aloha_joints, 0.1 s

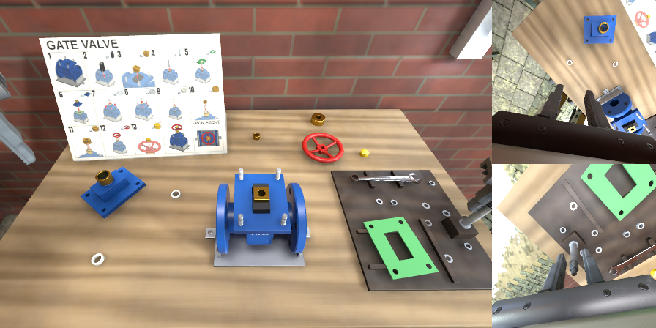R joints 120 90 -131 107 -93 79 -135, 347 -450 90, 0 0 -100, 45 89 0, 28. L joints 132 75 -108 130 -67 101 -85, 300 284 274, 1 0 -100, 64 -77 0, 37. Torso joints 353. Base. Head 0 49. Camera 118 0 476, 66 0 -75, 0 -100 0
[2.311, 1.309, -1.877, 2.268, -1.167, 1.765, -1.476, 0.34, 2.088, 1.564, -2.292, 1.876, -1.628, 1.371, -2.357, 0.26, 0.353, 0.000, 0.000, 0.000, 0.000, 0.849]

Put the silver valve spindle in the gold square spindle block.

[2.311, 1.309, -1.877, 2.268, -1.167, 1.765, -1.476, 0.34, 2.088, 1.564, -2.292, 1.876, -1.628, 1.371, -2.357, 0.07, 0.353, 0.000, 0.000, 0.000, 0.000, 0.849]
